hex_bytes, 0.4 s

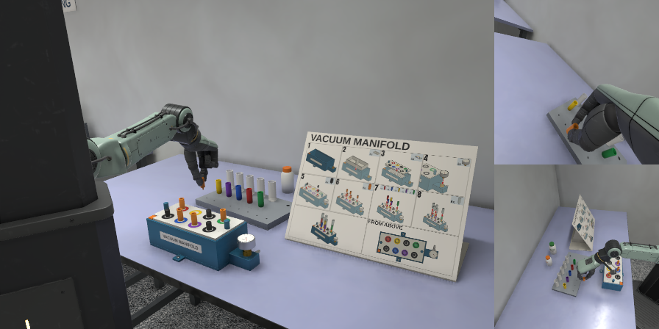R -167 426 1217, 3 100 8, 35 -8 93, 1, tips 19 42 148, 22 70 150, 8 54 76, -14 51 68. Base. Camera 545, -2 31 95, 100 6 0

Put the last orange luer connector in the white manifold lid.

65B3C86758018157ACFF5800800800800800800800800800800800800800800800
